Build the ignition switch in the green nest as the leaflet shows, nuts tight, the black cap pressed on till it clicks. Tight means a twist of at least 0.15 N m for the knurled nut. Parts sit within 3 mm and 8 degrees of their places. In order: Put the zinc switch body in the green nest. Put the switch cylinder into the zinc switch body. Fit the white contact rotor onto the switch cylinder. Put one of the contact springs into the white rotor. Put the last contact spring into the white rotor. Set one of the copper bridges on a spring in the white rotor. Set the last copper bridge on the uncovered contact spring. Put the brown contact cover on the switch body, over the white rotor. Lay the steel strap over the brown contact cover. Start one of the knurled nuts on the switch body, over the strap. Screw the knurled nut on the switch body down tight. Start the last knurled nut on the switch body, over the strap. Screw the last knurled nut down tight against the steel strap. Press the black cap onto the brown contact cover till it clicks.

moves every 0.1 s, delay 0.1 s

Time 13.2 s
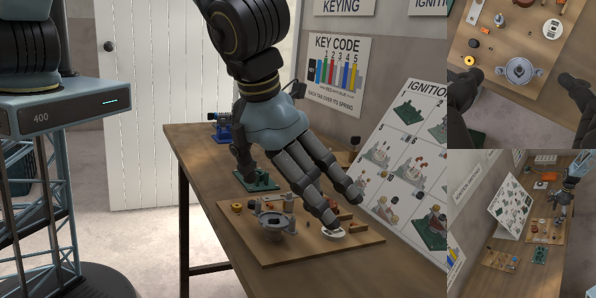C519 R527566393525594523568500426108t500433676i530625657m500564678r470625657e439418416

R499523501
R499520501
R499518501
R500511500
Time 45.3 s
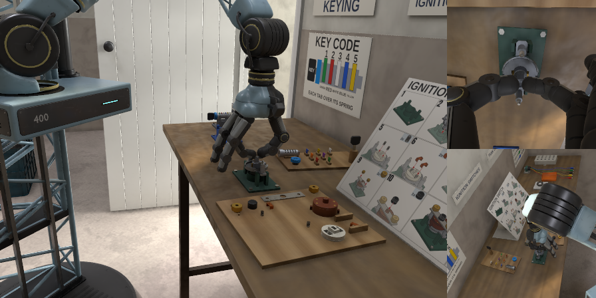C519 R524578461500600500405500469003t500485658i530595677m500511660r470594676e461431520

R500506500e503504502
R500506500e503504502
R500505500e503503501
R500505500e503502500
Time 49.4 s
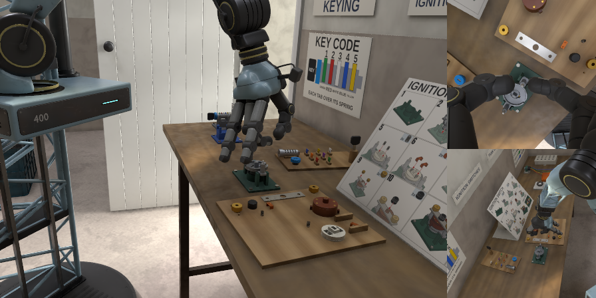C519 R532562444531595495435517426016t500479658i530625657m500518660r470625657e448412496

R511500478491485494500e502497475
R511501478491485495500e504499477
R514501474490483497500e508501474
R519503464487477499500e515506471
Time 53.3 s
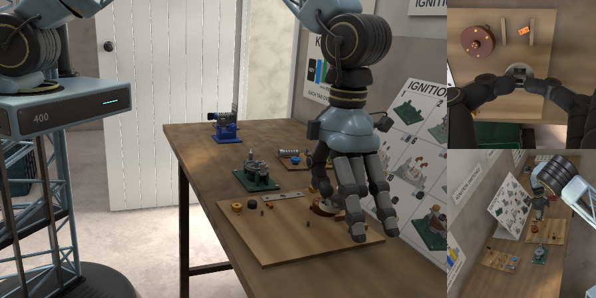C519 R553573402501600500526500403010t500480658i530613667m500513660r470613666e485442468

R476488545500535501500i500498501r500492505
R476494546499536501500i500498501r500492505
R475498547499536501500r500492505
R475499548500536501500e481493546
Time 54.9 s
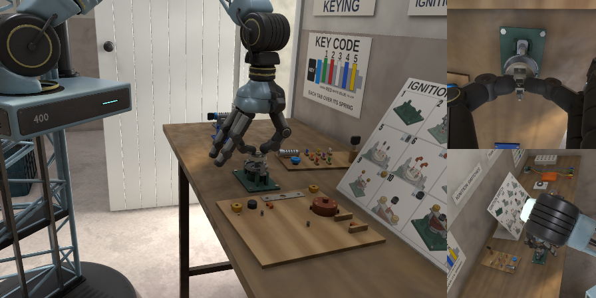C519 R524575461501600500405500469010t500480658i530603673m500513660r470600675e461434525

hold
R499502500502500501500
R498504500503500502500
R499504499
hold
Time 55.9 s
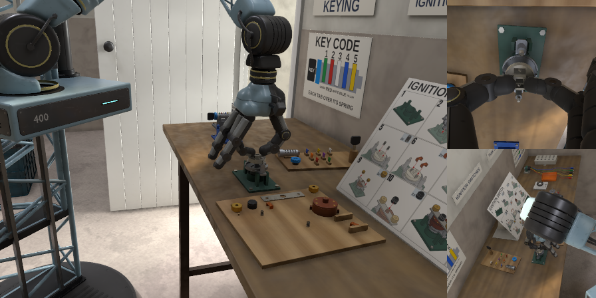C519 R524576461499600503405500469010t500480658i530603673m500513660r470600675e462435524

R500504500
R500505499
R500505500
R500505500
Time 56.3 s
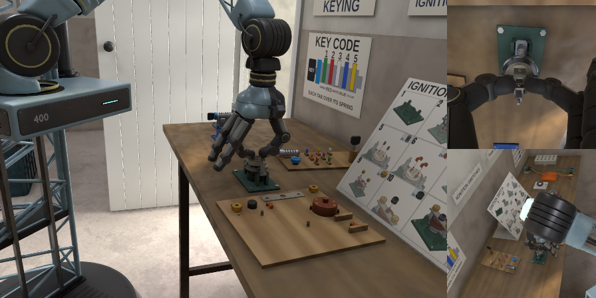C519 R524578461499600503405500469010t500480658i530603673m500513660r470600675e463435524

R500505500
R500505500
R499505500
hold
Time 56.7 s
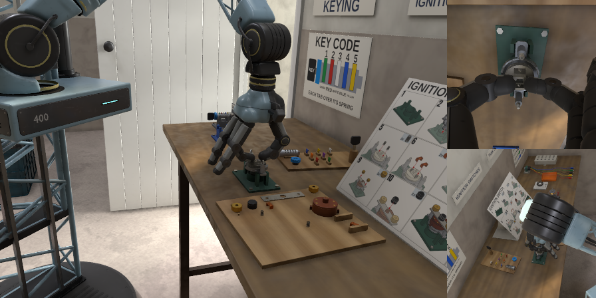C519 R524580461499600503405500469010t500480658i530603673m500513660r470600675e464436523

R500500500
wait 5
Rt500503498i500503498m500496498
R499499499t500501500i500501500m500499500
Rt500499500m500501500
hold
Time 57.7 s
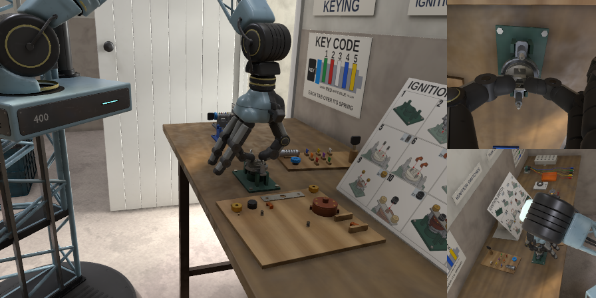C519 R524580461499600503405500469010t500480658i530603674m500513660r470600675e464436523

Rt500498500m500502500
Rt500498500i500498501m500502500
R500500500t500497500i500509494m500505500r500511493
Rt500499500i500513491r500518488
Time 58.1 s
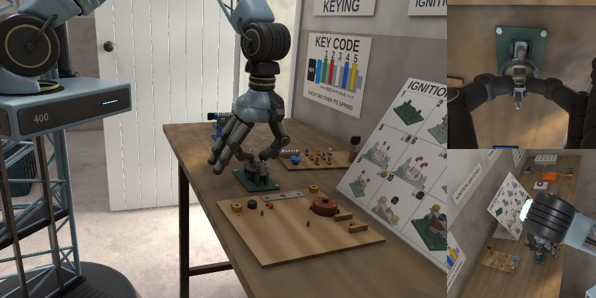C519 R524580461499600503405500469013t500479658i530603673m500515660r470600675e464436523

Rt500501500i500513491r500519487
Rt500501500i500511492r500515489
R500499500i500510492r500509493
R500498500i500508493r500506495
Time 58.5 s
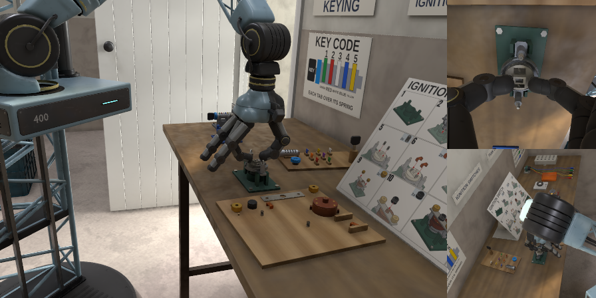C519 R524580461499600503405500469017t500478658i530618663m500519660r470620661e464436523

R500495500
R500490500
R500489500i500504497
R500493500
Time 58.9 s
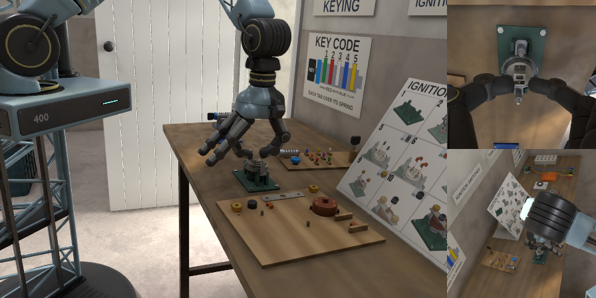C519 R524578461499600503405500469017t500478658i530621660m500519660r470624658e463435523

Ri500503497
hold
hold
R501485497500500497500
R502471492499499494500t500502499i500498502m500497498r500499500
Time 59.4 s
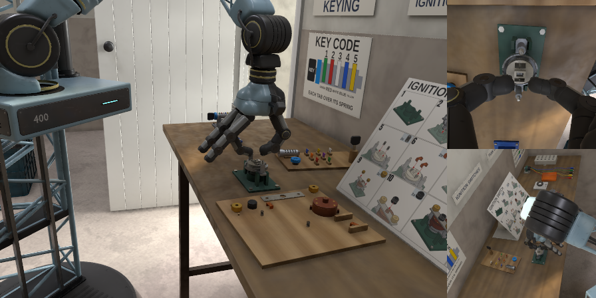C519 R524576461499600503405500469017t500478658i530625657m500519660r470624657e462434523

R505465482498498489500t500502500i500500501m500498500r500500499
R509471474497497485500t500501500m500498500r500500499
R512479469496497482500t500502499i500497502m500497499r500498502e479471471
R512484467495497481500t500501500i500500499m500499500r500501499e483474467
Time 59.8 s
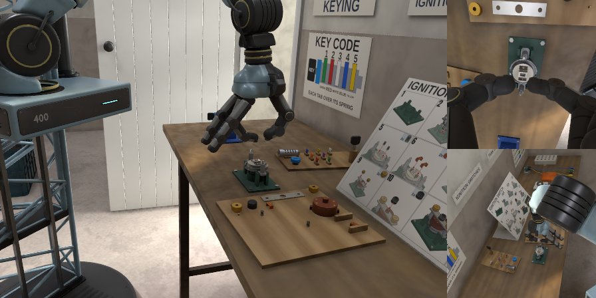C519 R526564454513599500407513466014t500480658i530625657m500517660r470623657e453423517

R513490464494497482500i500501499m500499500r500501500
R515494459493497485500t500502499i500502498m500496499r500498502
R517500454493497491500t500501501i500505496m500501501r500501499
R520506452494497498500
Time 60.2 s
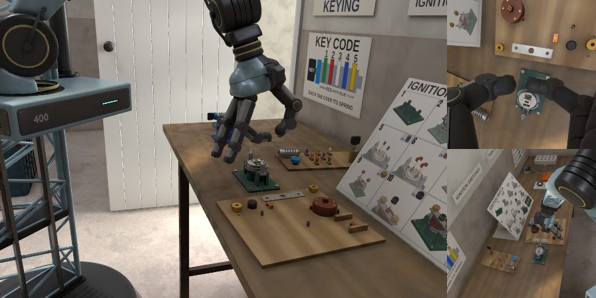C519 R532559439537593493414531460011t500481657i530620661m500515659r470624657e448414501

R521512457497497505500t500500501r500502498
R518515462500497511500i500504496e543528489
R516518465502497515500e543529480
R515522466503497518500e544532472
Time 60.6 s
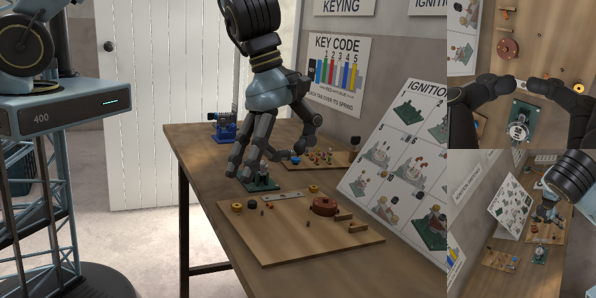C519 R539562422535593490415527455012t500481658i530622659m500516660r470624657e462422494

R514528469504497518500i500504496e546539472
R512533473504497517500
R508533481504497513500
R505530490503498508500
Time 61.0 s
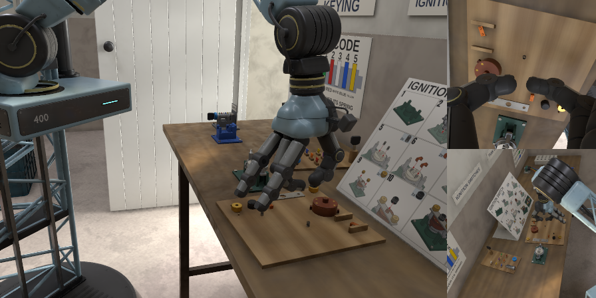C519 R544572408511599496413507452012t500481658i530621660m500516660r470625657e481438483

R502519496
R500508499
R500501501
R500499501500500500500
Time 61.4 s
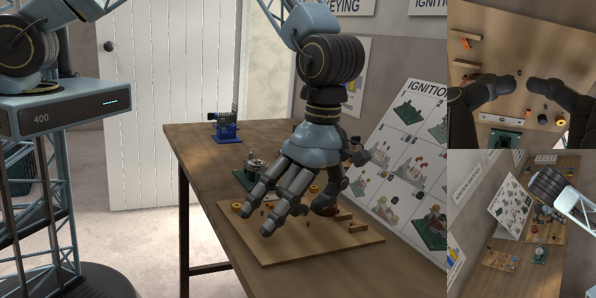C519 R545583404500600500414500450012t500481658i530621660m500516660r470625657e488447479

R500500500
hold
R500504500
R501511502
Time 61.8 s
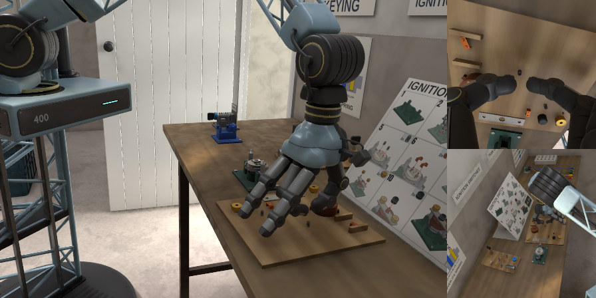C519 R545583404500600500414500450012t500481658i530621660m500516660r470625657e488447479

R501515502
R500514501
R499509500
hold
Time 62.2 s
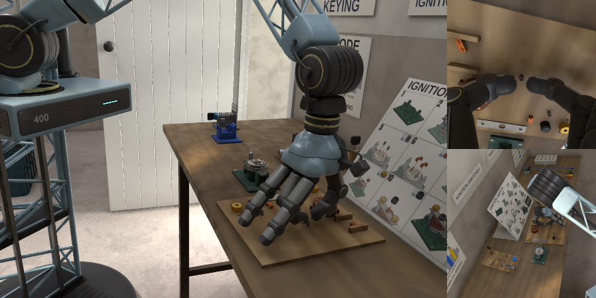C519 R546588405500600500414500450012t500481658i530621660m500516660r470625657e490449478

hold
Rt500501500i500503497m500499500
Rt500504500m500496500
Rt500505500m500495500
Rt500505500m500495500
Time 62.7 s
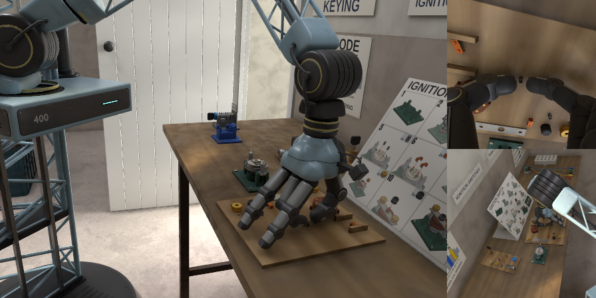C519 R546589405500600500414500450010t500482658i530621660m500516660r470625657e490450478

Rt500504500m500495500
Rt500504500m500495500
Rt500504500m500496500
Rt500500499m500499499
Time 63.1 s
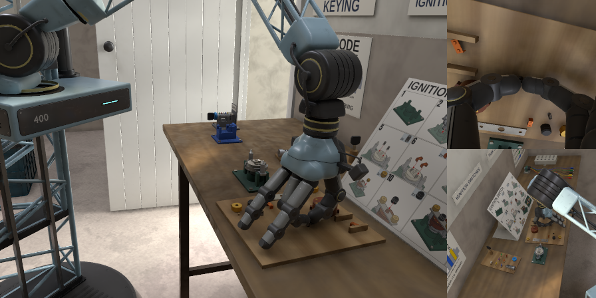C519 R546589405500600500414500450000t500487658i530620661m500510660r470625657e490450478

Rt500501498i500502498m500496497r500496503
Ri500499501r500494505
Rt500503498i500497503m500495498r500493506
Ri500496503m500496498r500494505
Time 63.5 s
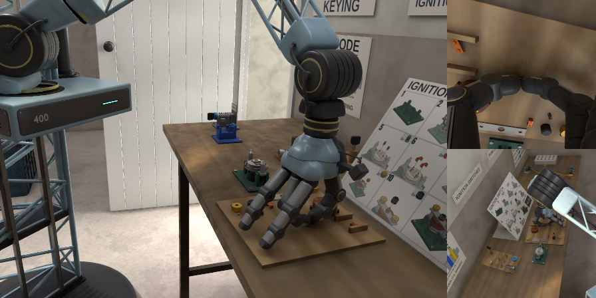C519 R546589405500600500414500450000t500487658i530619662m500509660r470622659e490450478

R500493500r500493505
R500483500i500497502r500492506
R498471504500501500500i500496503r500492505
R495462510500502500500i500495503r500494504
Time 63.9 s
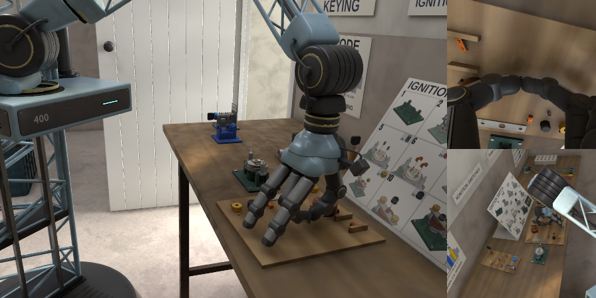C519 R546586405500600500414500450000t500487658i530615665m500509660r470614665e489448479

R491461522500504500500r500494504e478475523
R486469534500505500500e476477530
R483482543500505501500i500496502
R480491546500505501500
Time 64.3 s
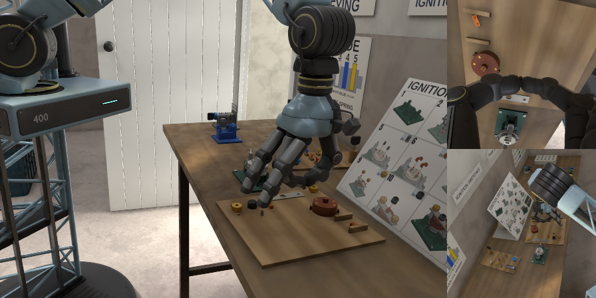C519 R542571414501600500411501454000t500487658i530610668m500509660r470607670e480438487

R480496547500505501500
R480498548500505500500
R480500548500505501500
R479500547500505501500
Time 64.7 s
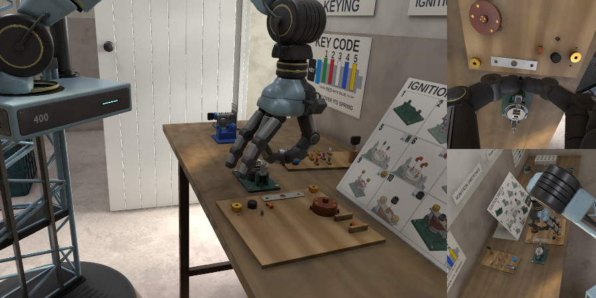C519 R535569434501600500408501461000t500487658i530607670m500509660r470605671e470431501

R480504545500505501500e478494528
R482508541500505500500e483497526
R487514530e492502518
R493519517
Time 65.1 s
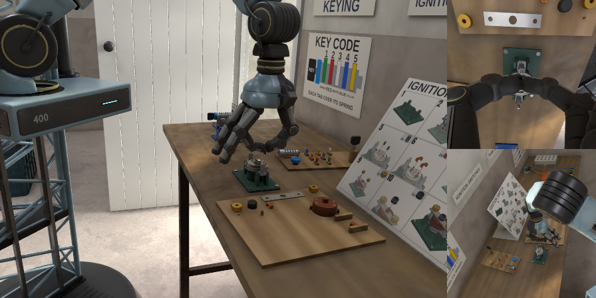C519 R527570453501600500405500468000t500487658i530607670m500509660r470605671e461427513

R497516506
R499507502
hold
hold
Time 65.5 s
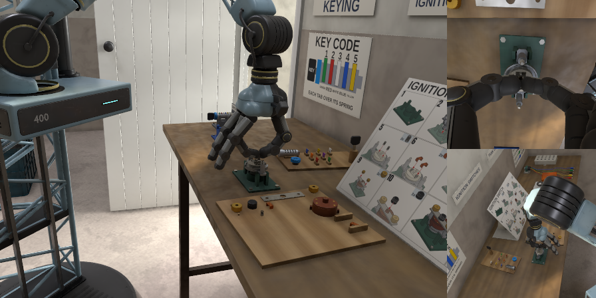C519 R525576458500600500405500469000t500487658i530607670m500509660r470605671e462429515

R500501499
R500504499
R500507499
R500506499
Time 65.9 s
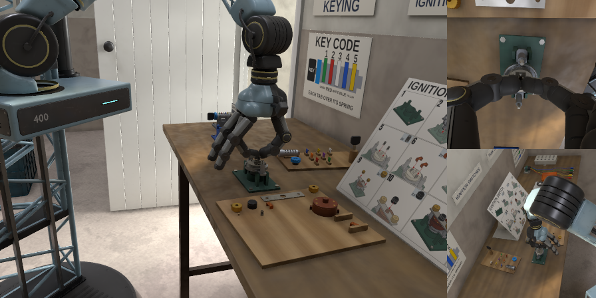C519 R525577458500600500405500469000t500487658i530607670m500509660r470605671e462429515

hold
hold
hold
hold
R499501500
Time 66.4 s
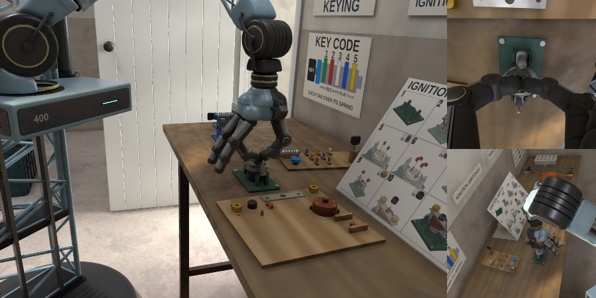C519 R525578458500600500405500469000t500487658i530607670m500509660r470605671e463430515

R499502500
R500503500
R500504500
R500504500
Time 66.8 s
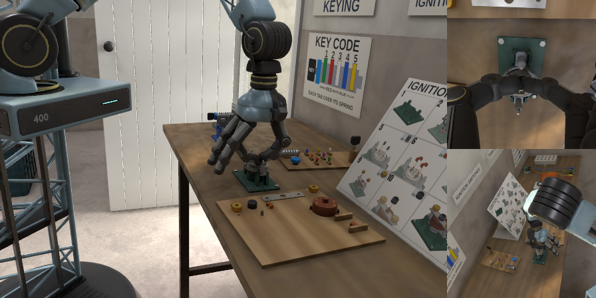C519 R525579458500600500405500469000t500487658i530607670m500509660r470605671e463430514

R500503500
hold
hold
Rt500502499m500497499
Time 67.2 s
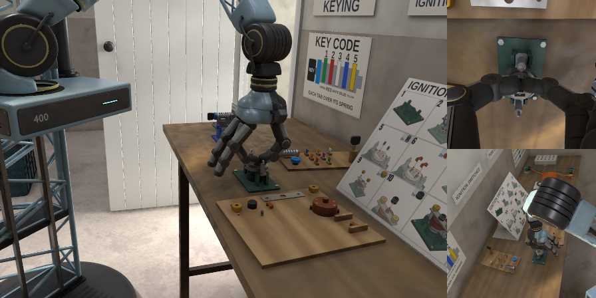C519 R525580458500600500405500469000t500487658i530607670m500509660r470605671e464431514

Rt500501500m500499500
Rt500499500m500501500
hold
Rt500498500m500501500
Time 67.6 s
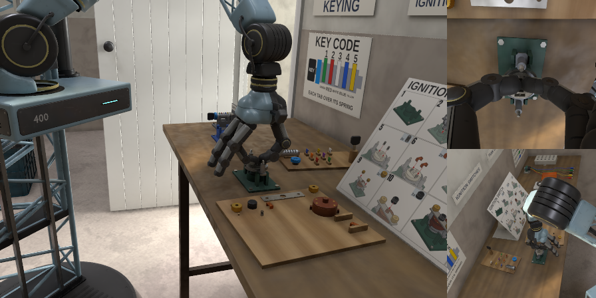C519 R525580458500600500405500469000t500487658i530607670m500510660r470605671e464431514

Rt500498500m500502500
Rt500496500m500504500
Rt500493500i500506496m500506500r500506496
Ri500512492r500513492
